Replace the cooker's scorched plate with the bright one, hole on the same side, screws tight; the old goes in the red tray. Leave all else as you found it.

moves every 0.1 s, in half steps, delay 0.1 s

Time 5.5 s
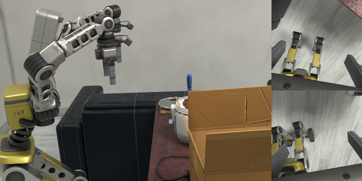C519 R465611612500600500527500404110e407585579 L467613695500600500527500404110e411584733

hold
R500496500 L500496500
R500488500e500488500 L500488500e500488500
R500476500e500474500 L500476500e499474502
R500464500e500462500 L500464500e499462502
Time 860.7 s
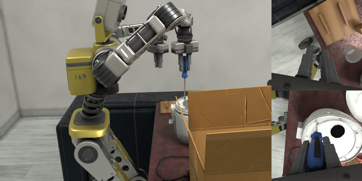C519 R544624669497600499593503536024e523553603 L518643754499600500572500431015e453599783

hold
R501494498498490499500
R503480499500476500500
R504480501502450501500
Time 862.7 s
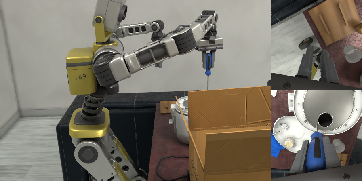C519 R570621665498600501406499467024e536575601 L518643754499600500572500431015e453599783

R530500497503390497500e504512514
R526500498503388497500
R521500498501388496500
R515500500501390496500
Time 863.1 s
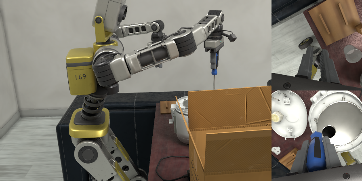C519 R576622664499600503460502408024e536578604 L518643754499600500572500431015e453599783

R510500501501392496500
R504500501501402498500
R500502500501418498500
R499502502501450498500
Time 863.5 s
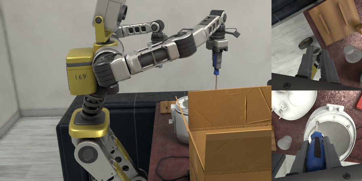C519 R578622664499600503534503406024e536580606 L518643754499600500572500431015e453599783

R500500500
hold
hold
R501500498
R499502496
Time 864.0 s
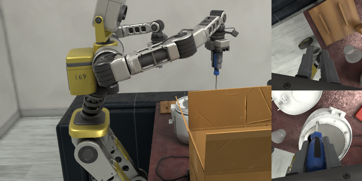C519 R578622664499600503547503412024e537581606 L518643754499600500572500431015e453599783

R499504496
R501506498
R500508500
R500508500
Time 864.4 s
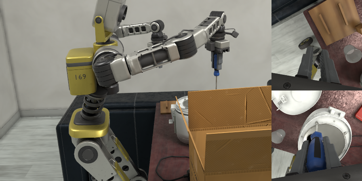C519 R578623664499600503547503412024e537581605 L518643754499600500572500431015e453599783

hold
R502510501
hold
hold
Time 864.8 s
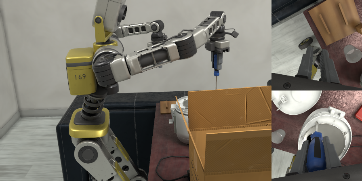C519 R578623664499600503547503412024e537581605 L518643754499600500572500431015e453599783

R499502502
R499496502
R499498502
R500502500
R500508500
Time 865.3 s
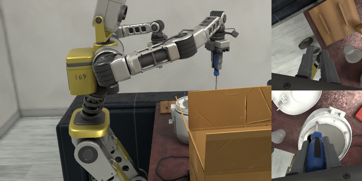C519 R578622664499600503547503412024e537581605 L518643754499600500572500431015e453599783

R502508501
R502510501
hold
hold
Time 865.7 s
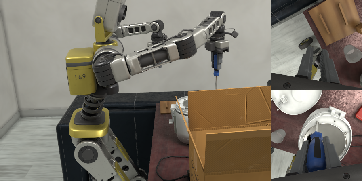C519 R578623664499600503547503412024e537581605 L518643754499600500572500431015e453599783

R500510500500544500500
R501510498499582502500
R503510499501564503500
R502510501499526502500
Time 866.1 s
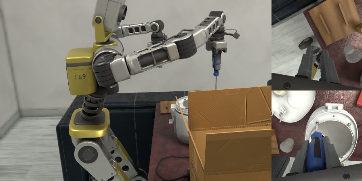C519 R578623664500600504510504401024e537581604 L518643754499600500572500431015e453599783

R501510511492506500500
R499510516485504500500
R500510513490518499500
R501510503498532499500
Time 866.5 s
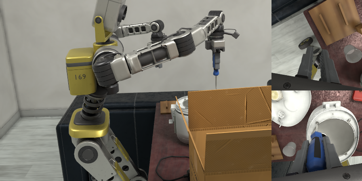C519 R578623666500600497505497400024e536580610 L518643754499600500572500431015e453599783

R502510492508526500500
R500510485513514500500
R500510487511524499500
R499510496503540499500
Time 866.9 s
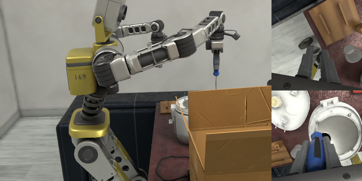C519 R578623664500600503484504401024e537580604 L518643754499600500572500431015e453599783

R503510509491530501500
R505510516486514504500
R505510512491522503500
R501510503497534501500
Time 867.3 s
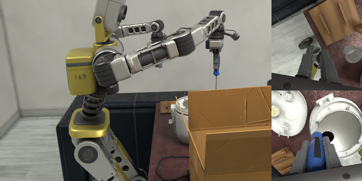C519 R578623666499600497469497405024e536580610 L518643754499600500572500431015e453599783

R499510491507526498500
R494510486512512495500
R495510488510524495500e504494453
R499510497503540499500e500494487
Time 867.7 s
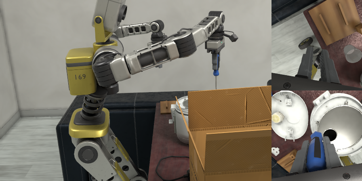C519 R577623664501600503453503412024e536580605 L518643754499600500572500431015e453599783

R506510508492530504500
R510510514487514508500
R508510509491520508500
R502510501497534501500
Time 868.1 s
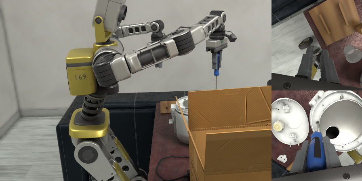C519 R579623666498600497434496425024e535579612 L518643754499600500572500431015e453599783

R496510492506526495500
R491510489509514490500
R490510493507524492500
R496510499501538498500
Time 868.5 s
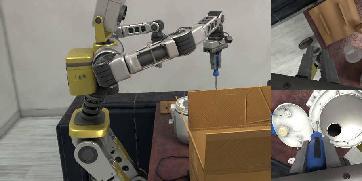C519 R577623664503600503422504438024e536578603 L518643754499600500572500431015e453599783

R509510505494530506500
R514510509492516512500
R511510505495520511500
R502510501497536503500
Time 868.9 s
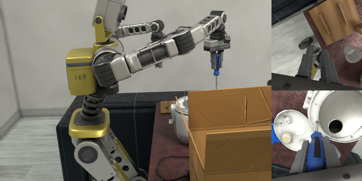C519 R579623665497600499413497451024e536578609 L518643754499600500572500431015e453599783

R490510497502554492500
R485510495502570486500
R490510497500588492500
R497510501500600500500
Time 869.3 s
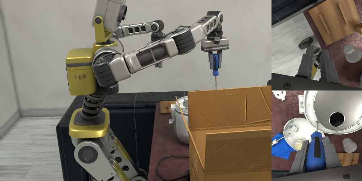C519 R577623665503600500400503502024e535576605 L518643754499600500572500431015e453599783

R501510503499606502500
R501510504499608502500
R501510503500608500500
R501510504500606500500
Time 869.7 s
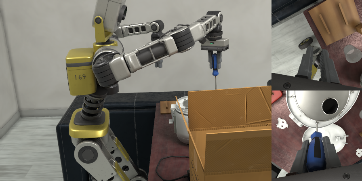C519 R577623665502600498424503565024e535576607 L518643754499600500572500431015e453599783

R501510503500606500500e497492510
R503510503500608500500e495492509
R503510503500608500500e497496510
R503510503500608500500e498498508
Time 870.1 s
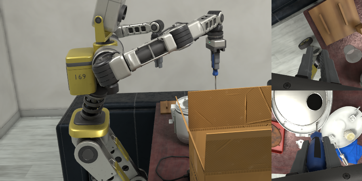C519 R577623666500600497492503600024e534574609 L518643754499600500572500431015e453599783

R504510501500608500500
R504510501500608500500
R504510501500608500500
R504512499498600499500
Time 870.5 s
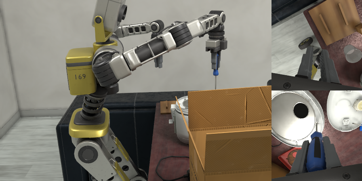C519 R578623666498600499573503569024e533572611 L518643754499600500572500431015e453599783

R503512499498564499500
hold
hold
hold
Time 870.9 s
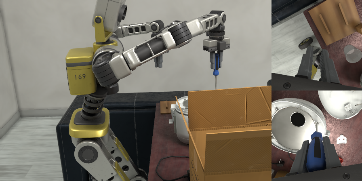C519 R578623666498600499589502546024e533572611 L518643754499600500572500431015e453599783

R503512499500544500500
R503512497500586500500
R503512497498594499500
R503512499497578501500
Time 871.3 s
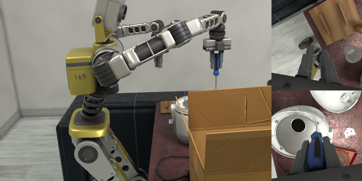C519 R578623666498600501600502508024e533571610 L518643754499600500572500431015e453599783

R503512499497546501500
hold
hold
hold
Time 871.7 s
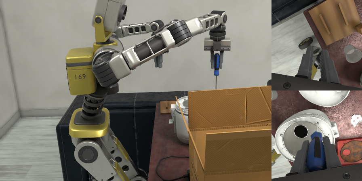C519 R578623665497600501598503481024e533570611 L518643754499600500572500431015e453599783

R500504500500490500500
R500498500500474500500
R500496500500448500500
R498496499502424501500
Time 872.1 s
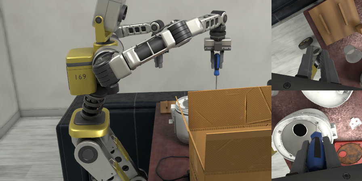C519 R578622665497600500600503494024e533570610 L518643754499600500572500431015e453599783

R498498499503404499500
R499500497503392499500
R499500497503388499500
R499500497504386499500
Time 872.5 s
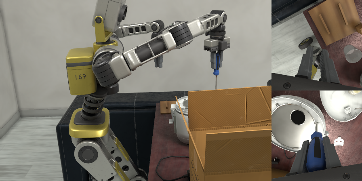C519 R578622665498600500571501570024e534572609 L518643754499600500572500431015e453599783

R499500497504386499500
R499500497503386499500
R501500498503386497500
R501500498503386497500
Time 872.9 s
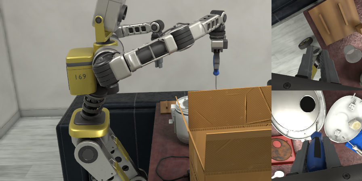C519 R578622665498600501505499600024e534574608 L518643754499600500572500431015e453599783

R501500498503386499500
R501500498503386499500e501502498
R501500498503386497500
R501498498503386497500
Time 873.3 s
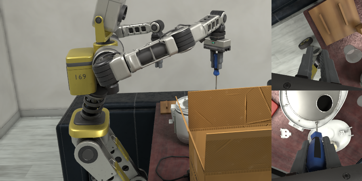C519 R578622664499600502422498562024e535576606 L518643754499600500572500431015e453599783

R501500498503386497500
R501502498503386497500
R500500500501386496500
R500498500501386496500
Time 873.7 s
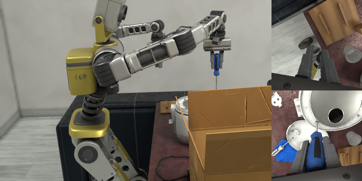C519 R578622664499600503400499493024e536577605 L518643754499600500572500431015e453599783

R500500500501386498500
R501502498501386498500
R502500501501386496500
R499498502501386496500
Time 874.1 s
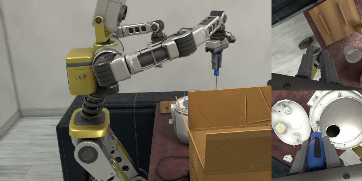C519 R578622664499600503440502420024e536579605 L518643754499600500572500431015e453599783

R499500502501386496500
R499500502501388496500
R500502500501400496500
R500502500501418498500
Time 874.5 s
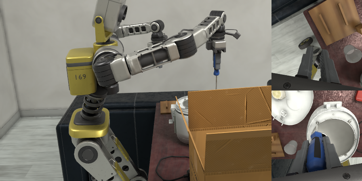C519 R578622664500600503518503402024e537581605 L518643754499600500572500431015e453599783

R500504500500450500500
R499504502
R500506500
R500510500
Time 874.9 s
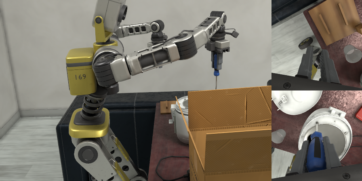C519 R578623664499600503547503412024e537582605 L518643754499600500572500431015e453599783

R500510500500500500500
hold
hold
R502504501
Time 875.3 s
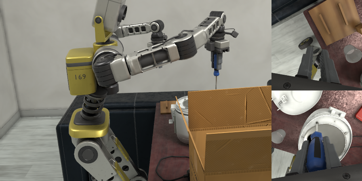C519 R578623664499600503547503412024e537582605 L518643754499600500572500431015e453599783

R503498499
hold
R500502500
R500508500
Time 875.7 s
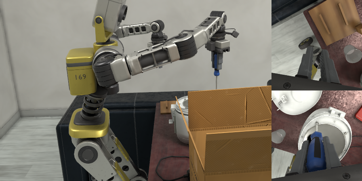C519 R578623664499600503547503412024e537582605 L518643754499600500572500431015e453599783

R500510500
hold
hold
R502512501499506502500
R504512501497510501500
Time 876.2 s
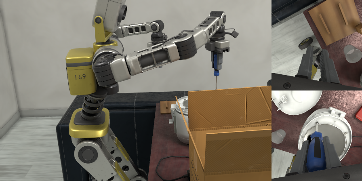C519 R578623664499600503547503412024e537582605 L518643754499600500572500431015e453599783

R500512508492508500500
R495512515487506496500
R496512511489518496500
R501512503498532499500
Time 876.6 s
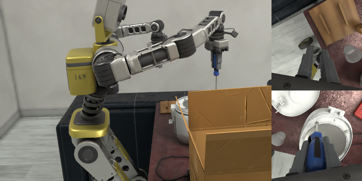C519 R577623666501600497541497409024e536580610 L518643754499600500572500431015e453599783

R505512491508526502500
R507512485513514504500
R504512489510524503500
R501512496502540501500
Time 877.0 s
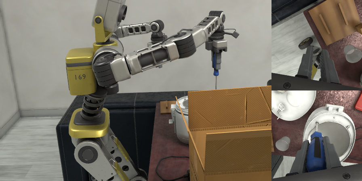C519 R578623665500600502527502404024e537581606 L518643754499600500572500431015e453599783

R500512508492532500500
R500512515485516500500
R500512513489522501500
R501512503497534501500
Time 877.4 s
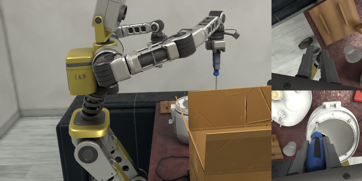C519 R578623666500600497505497400024e536580611 L518643754499600500572500431015e453599783

R503512490508526500500
R501512484513514500500
R500512487509526499500e504500459
R499512497503542499500
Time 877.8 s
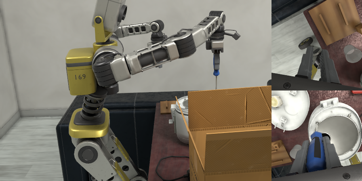C519 R578623664500600502490502400024e537581606 L518643754499600500572500431015e453599783

R503512509491532501500
R505512516486516504500
R505512512489522503500
R504512501497534501500
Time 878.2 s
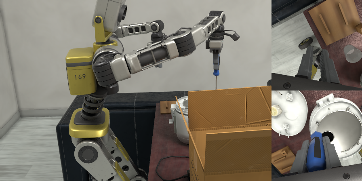C519 R578623666499600497469497405024e535579612 L518643754499600500572500431015e453599783

R501512490507526498500
R496512486512514495500
R495512490508526494500
R499512497503542499500
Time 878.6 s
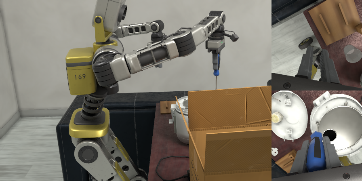C519 R578623664501600502453503412024e536579604 L518643754499600500572500431015e453599783

R506512506492534504500
R511512512489518509500
R510512509492522506500
R504512501497532501500
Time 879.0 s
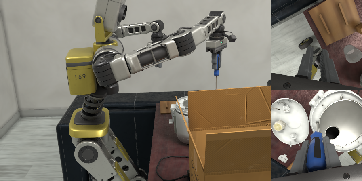C519 R578623665498600499437498422024e536579610 L518643754499600500572500431015e453599783

R498512493504526495500
R491510489509516490500
R492510491507526492500
R498512499501540496500
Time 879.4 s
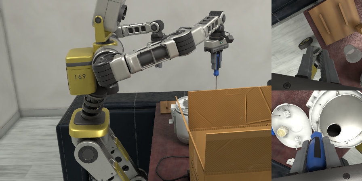C519 R577623664502600502424503435024e536579604 L518643754499600500572500431015e453599783

R508512507494532505500
R516510509492516512500
R513510506495520509500
R502510501497536501500
